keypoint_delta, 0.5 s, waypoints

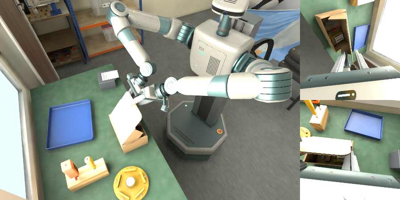R -160 868 658, -55 79 -27, -41 2 91, 2. L -83 765 584, -70 70 18, -71 -61 -35, 40. Base. Camera 1815, -1 78 62, 100 1 0

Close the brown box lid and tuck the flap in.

R501500500497501504501501496 L495506502526522513470474485 B501500500
